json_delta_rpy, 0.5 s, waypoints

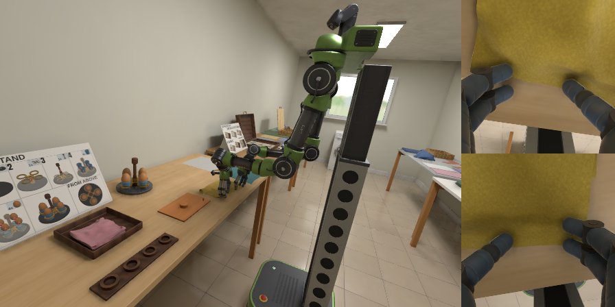R 442 -15 838, 13 -5 -99, -14 -99 3, 49, tips 0 -34 145, 12 32 147, -12 32 147. L 466 130 839, -14 2 -99, 5 -100 -2, 49, tips 0 33 146, 12 -33 147, -12 -32 147. Base. Camera 26 1184 1381, 37 -89 -26, -91 -41 11

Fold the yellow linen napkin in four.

{"right": {"position": {"x": 1.9, "y": -8.4, "z": 7.5}, "rotation": {"roll": 0.0, "pitch": 0.1, "yaw": 4.6}, "grip": 0.27, "thumb": {"thumb_x": 0.0, "thumb_y": 8.1, "thumb_z": 0.0}, "index": {"index_x": 0.0, "index_y": -5.7, "index_z": 0.0}, "middle": {"middle_x": 0.0, "middle_y": -5.6, "middle_z": 0.0}}, "left": {"position": {"x": 6.0, "y": 14.3, "z": 5.4}, "rotation": {"roll": -0.7, "pitch": -6.7, "yaw": -8.4}, "grip": 0.27, "thumb": {"thumb_x": 0.0, "thumb_y": -7.5, "thumb_z": 0.0}, "index": {"index_x": 0.0, "index_y": 6.7, "index_z": 0.0}, "middle": {"middle_x": 0.0, "middle_y": 5.7, "middle_z": 0.0}}, "base": {"forward": 0.0, "left": -0.1, "turn_left": 0.0}}
